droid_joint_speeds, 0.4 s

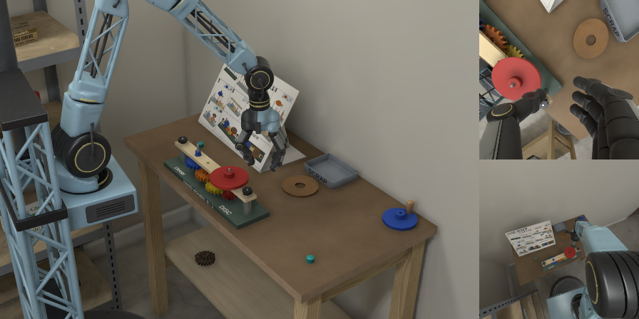R joints -8 15 -24 123 7 40 15, 568 -133 173, 4 -5 -100, 81 -58 6, 49, tips 0 -37 176, 30 34 178, 0 35 178, -30 34 178. Torso joints 494. Base. Camera -332 -1745 1321, 39 76 -53, 89 -46 0

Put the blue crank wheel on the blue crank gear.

[0.51, 0.31, 0.35, -0.42, 0.08, 0.11, -1.45, 0.68, 0.000, 0.000, 0.000, 0.000, 0.000, 0.000, 0.000, 0.000, 0.000, 0.000, 0.000, 0.000, 0.000, 0.000, 0.000, 0.000]
